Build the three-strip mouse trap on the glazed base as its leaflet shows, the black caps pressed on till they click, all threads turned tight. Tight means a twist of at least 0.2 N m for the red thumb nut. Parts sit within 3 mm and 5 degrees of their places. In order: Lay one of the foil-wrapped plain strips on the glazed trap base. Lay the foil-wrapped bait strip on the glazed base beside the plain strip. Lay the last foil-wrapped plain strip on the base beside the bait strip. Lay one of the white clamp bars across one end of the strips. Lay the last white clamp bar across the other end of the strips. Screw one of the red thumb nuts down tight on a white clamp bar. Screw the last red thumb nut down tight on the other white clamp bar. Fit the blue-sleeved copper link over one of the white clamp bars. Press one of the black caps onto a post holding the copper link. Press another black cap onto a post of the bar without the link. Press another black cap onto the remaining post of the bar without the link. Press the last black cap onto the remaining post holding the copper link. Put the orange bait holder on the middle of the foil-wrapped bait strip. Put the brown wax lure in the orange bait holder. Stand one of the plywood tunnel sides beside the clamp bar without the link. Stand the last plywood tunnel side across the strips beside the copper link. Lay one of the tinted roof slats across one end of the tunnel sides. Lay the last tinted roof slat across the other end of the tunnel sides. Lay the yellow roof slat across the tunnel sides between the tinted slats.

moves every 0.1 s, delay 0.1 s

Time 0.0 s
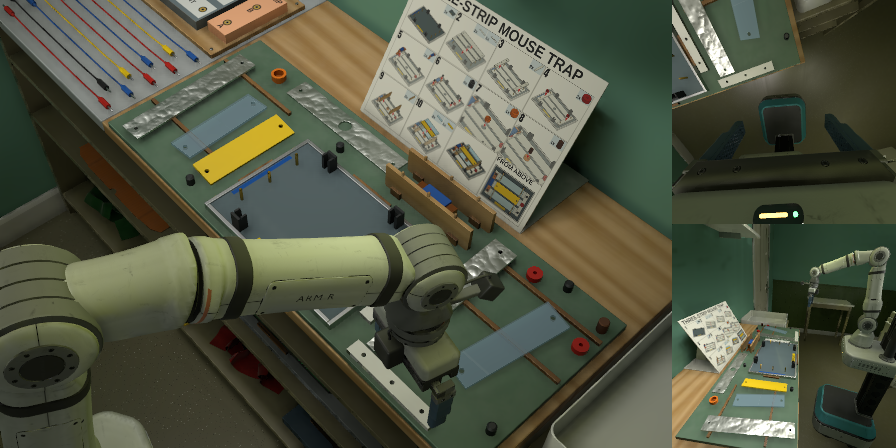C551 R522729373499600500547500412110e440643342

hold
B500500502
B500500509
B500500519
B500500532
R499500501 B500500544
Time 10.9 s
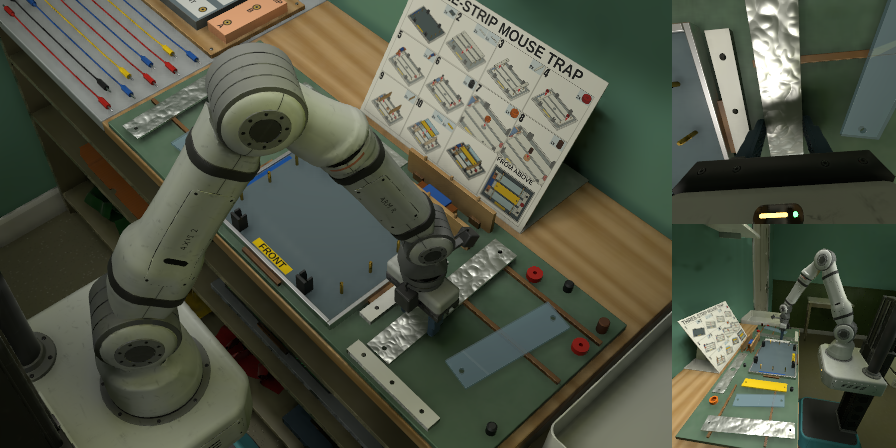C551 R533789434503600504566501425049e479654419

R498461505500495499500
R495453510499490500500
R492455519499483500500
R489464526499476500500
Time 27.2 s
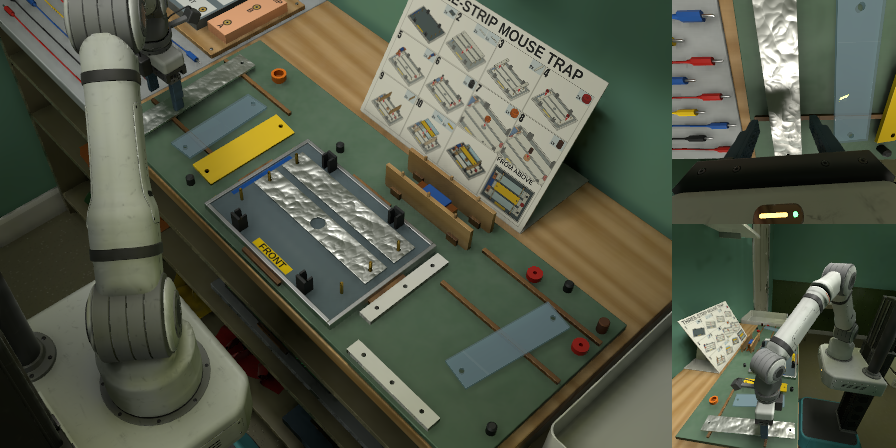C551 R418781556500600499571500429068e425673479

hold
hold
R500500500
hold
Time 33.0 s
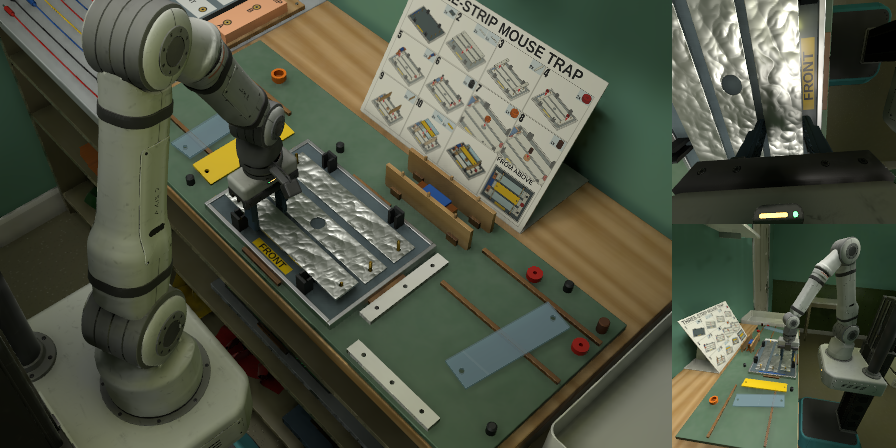C551 R470782481500600499425500434049e446647435

R500505500
R500505500
R500505500
R500505500
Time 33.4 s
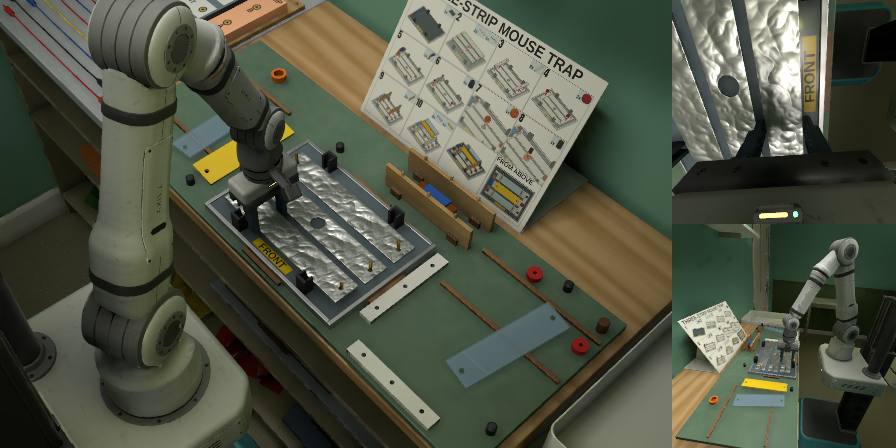C551 R470785481500600499425500434049e447648437

R500505500
hold
R500501500
hold
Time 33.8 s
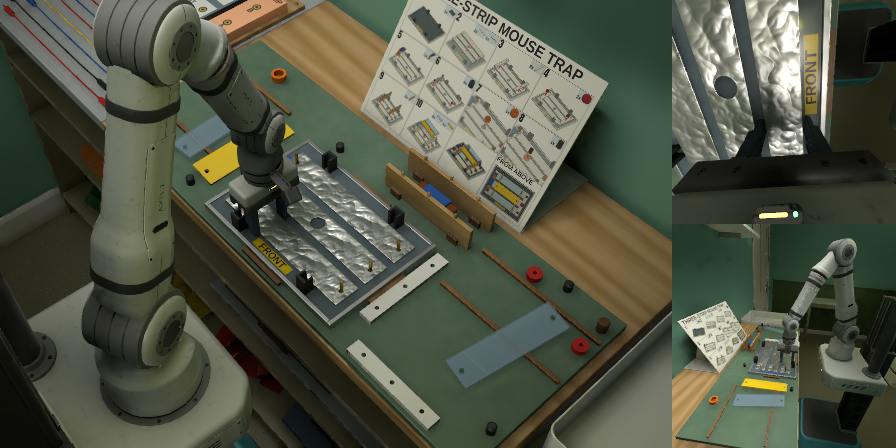C551 R470786481500600499425500434049e448649439

hold
R500500500500500500510
R499500500500500500505
hold
hold
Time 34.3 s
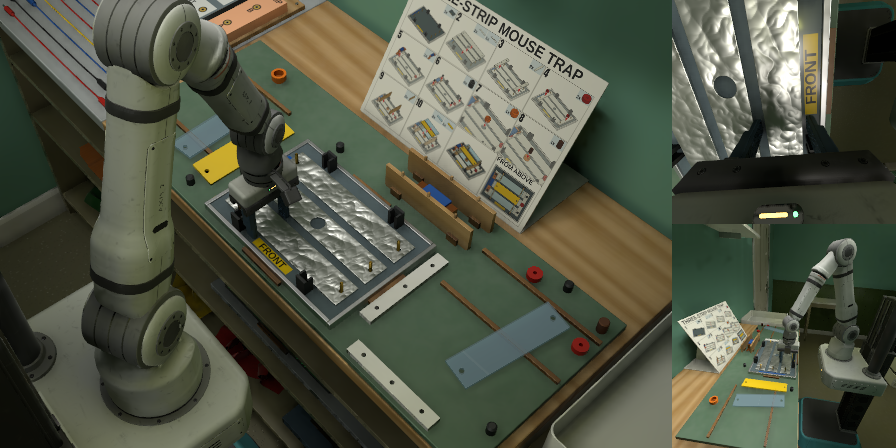C551 R470787482500600499425500434058e448649439

hold
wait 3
R501489498
R504479495500500500490
R512474483
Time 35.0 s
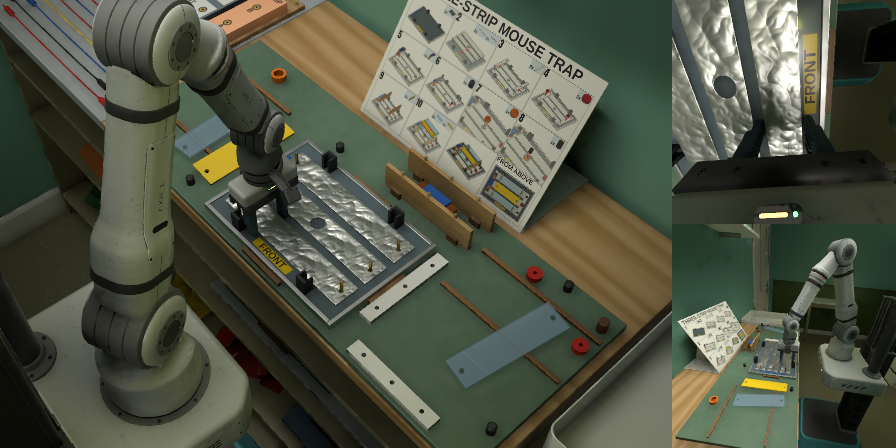C551 R470785481500600499425499434054e447648438

R520476471
R527483461
R530491456
R531498455
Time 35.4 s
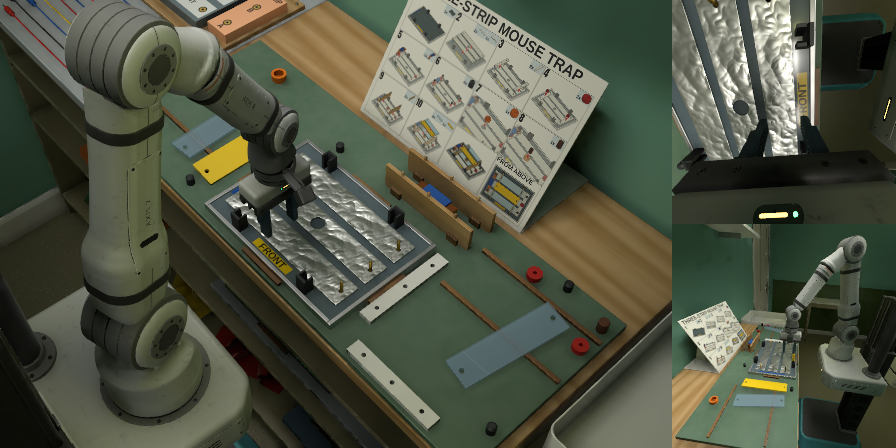C551 R477776471500600500425500434044e444644424

R531501455
R531503454
R532503453
R532504454
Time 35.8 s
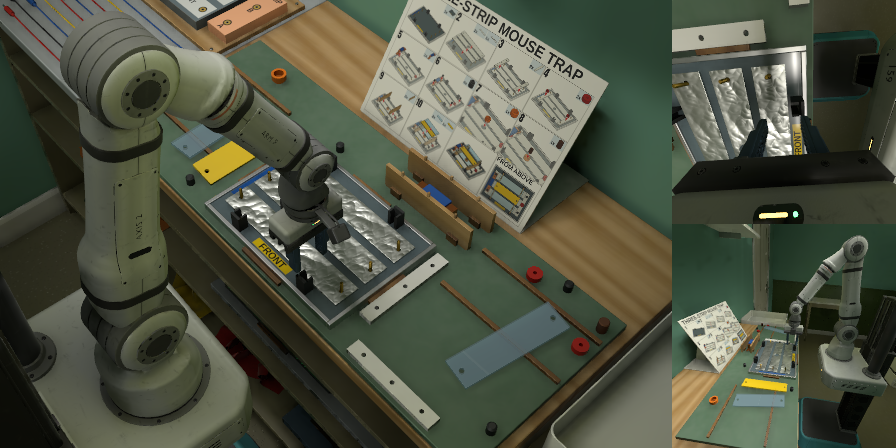C551 R490775452499600500425500434044e446643417

R532504454
R532504454
R532504454
R531504454
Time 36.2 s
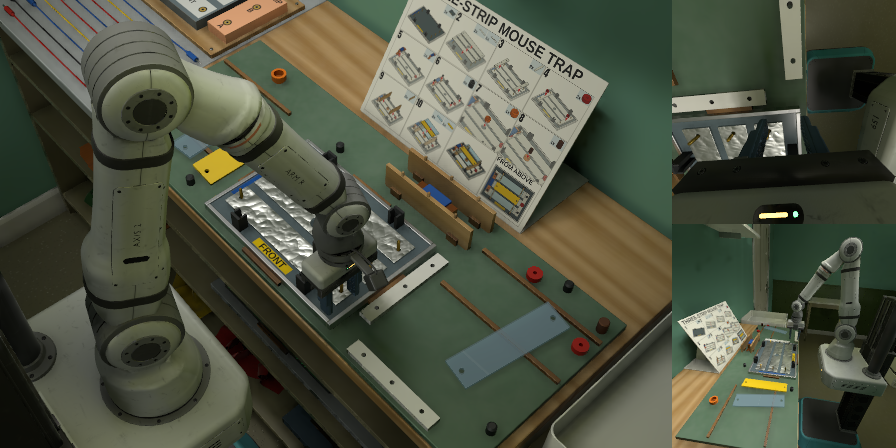C551 R502777433499600500425500434044e451644413

R531504454
R530505456
R528507460
R520510471
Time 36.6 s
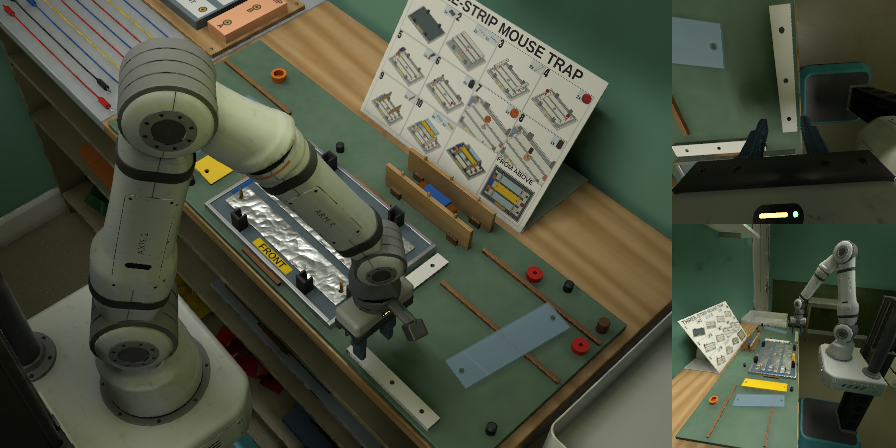C551 R514778414500600501425500434044e459646409

R512511482
R506507492500500500500
hold
hold
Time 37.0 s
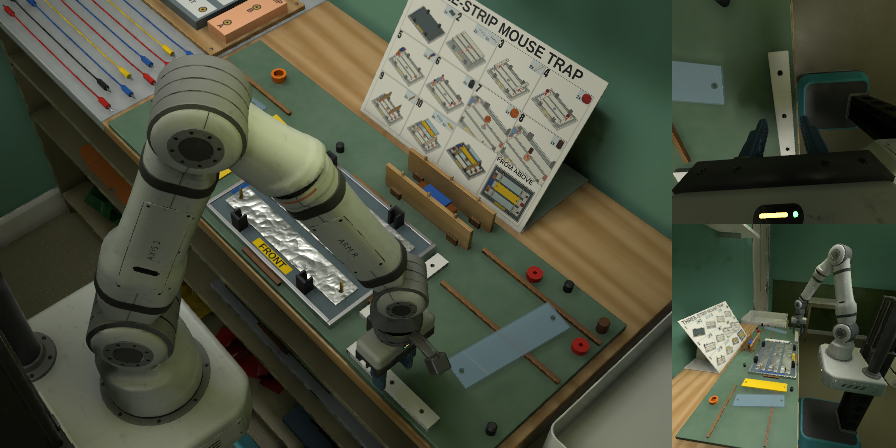C551 R520782405499600501425500434044e467648406

hold
R499509500499500500500
R499518499
R499519500
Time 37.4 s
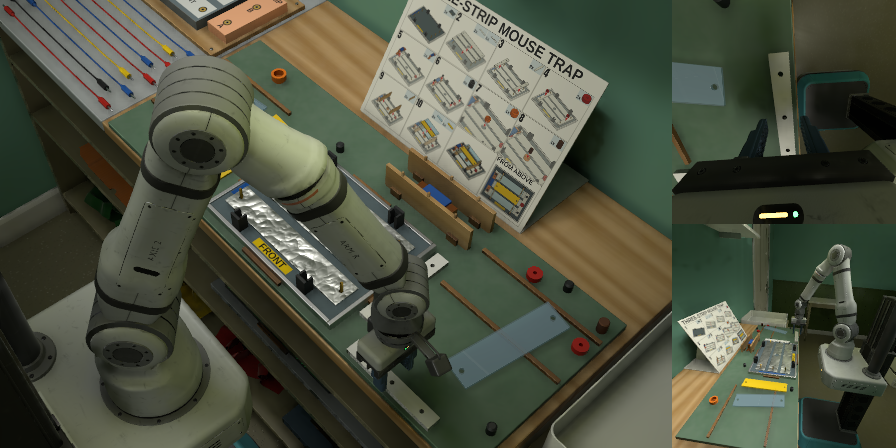C551 R520783405500600500425500434044e468648406

R500514500
R499508500
hold
R500500500
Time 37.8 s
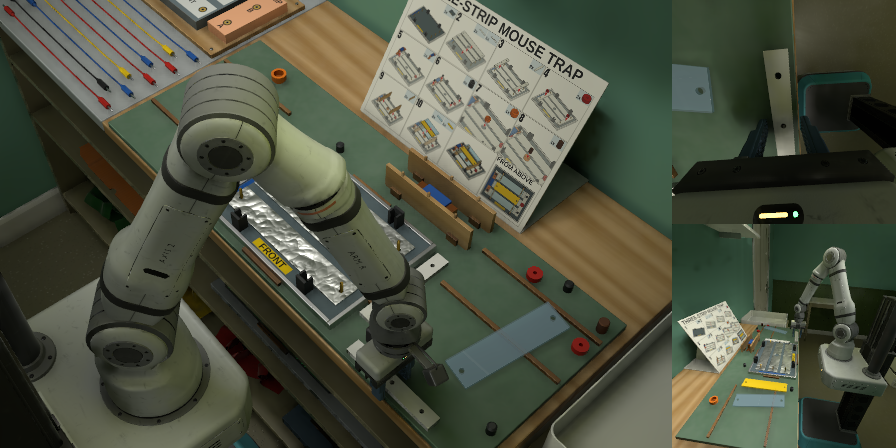C551 R520789405499600500425499434044e474651406

R500499500500500500470
hold
hold
R500500500
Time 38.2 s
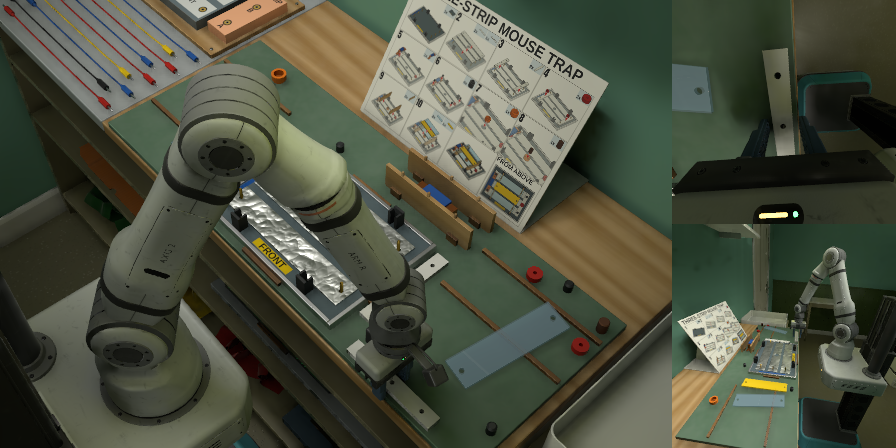C551 R520789405499600500425499434035e474651406

hold
hold
hold
hold
R500491502500498500500
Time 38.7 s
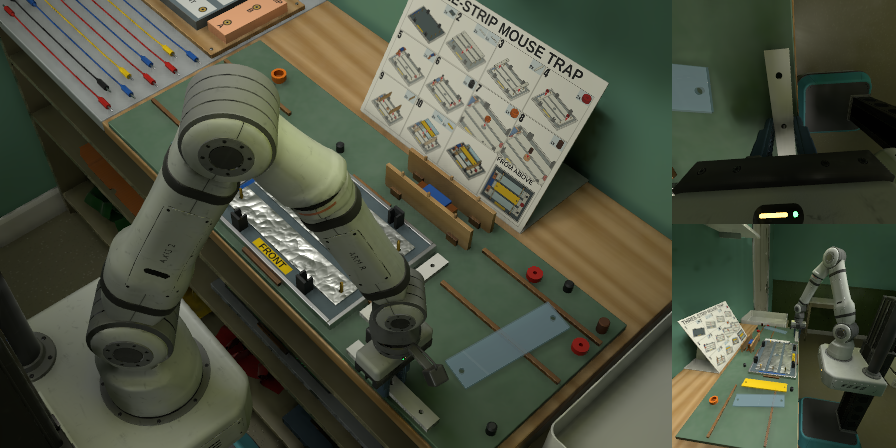C551 R520789405499600500425499434025e474651406

R499482506500495500500
R498478514500488500500
R496481522500480500500
R496487528500475500500
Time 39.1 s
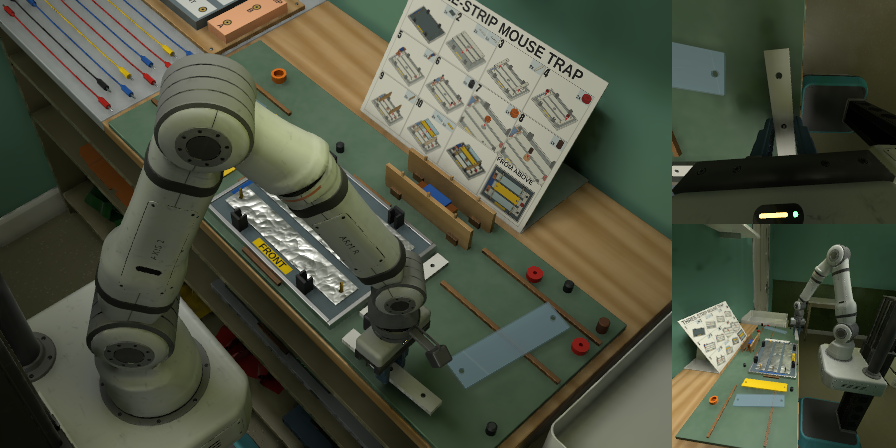C551 R519783409500600500433499426025e468648407

R495492530500473500500
R496494531501473500500
R496494531501473501500
R495494531500473501500
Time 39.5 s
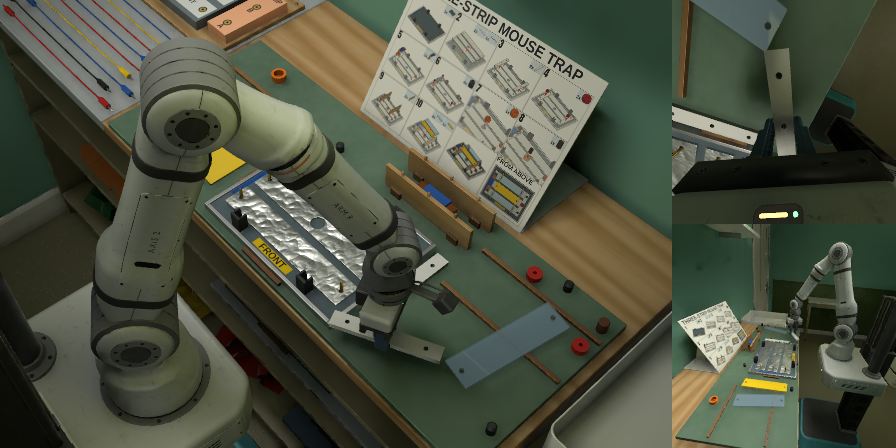C551 R518779422500600500466500406025e463647411

R495495531500473500500
R495495530501473500500
R496495530501473500500
R496494530501474500500
